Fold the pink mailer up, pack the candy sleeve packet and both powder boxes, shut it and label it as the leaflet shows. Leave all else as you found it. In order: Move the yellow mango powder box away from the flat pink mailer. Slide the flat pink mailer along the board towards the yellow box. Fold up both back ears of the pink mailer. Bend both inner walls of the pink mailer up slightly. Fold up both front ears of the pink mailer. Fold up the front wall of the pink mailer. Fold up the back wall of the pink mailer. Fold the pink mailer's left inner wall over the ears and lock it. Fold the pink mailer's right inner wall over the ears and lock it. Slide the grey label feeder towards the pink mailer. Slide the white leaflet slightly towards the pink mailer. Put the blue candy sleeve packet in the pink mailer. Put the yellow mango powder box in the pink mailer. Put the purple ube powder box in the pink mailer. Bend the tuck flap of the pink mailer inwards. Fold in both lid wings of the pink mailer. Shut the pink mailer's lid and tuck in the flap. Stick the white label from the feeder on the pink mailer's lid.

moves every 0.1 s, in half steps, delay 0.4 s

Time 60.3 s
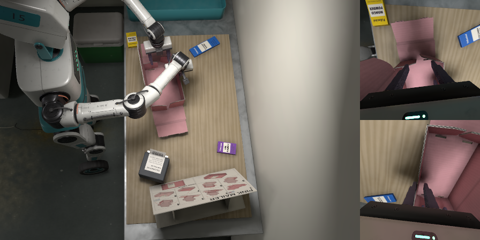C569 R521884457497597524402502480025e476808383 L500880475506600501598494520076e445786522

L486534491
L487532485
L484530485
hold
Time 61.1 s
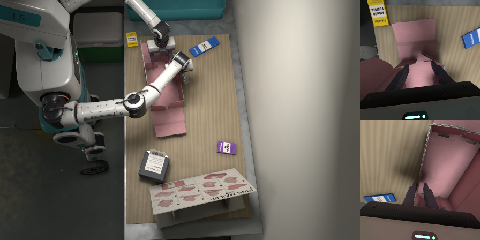C569 R522884457496597524402502479025e476808383 L501882475497600499598503521076e447790521

R509516498500504500500
hold
hold
R499504499
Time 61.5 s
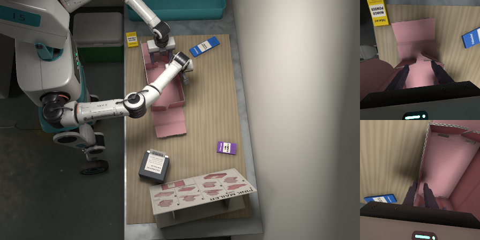C569 R522885457497597524402502481025e476808384 L501882475498600499598503521076e447790520

hold
R507506499499500499500 L483530499501502499500
R507518499499500501500 L486518496504504486500
R507530499498498504500 L488508492505508476532
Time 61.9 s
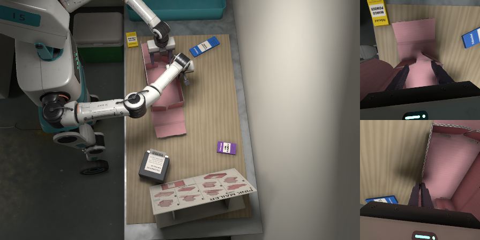C569 R522886457496597525402501482004e476809384 L501882475498600499598503521076e447790521

R504534499 L488508492504506480500
R504534499 L493516495
hold
hold
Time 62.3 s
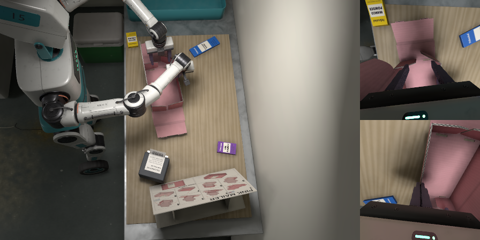C569 R522886457494597524401498483002e476810385 L501880475505600500598495519076e446788521

hold
L494536500
L507538502
L518538505
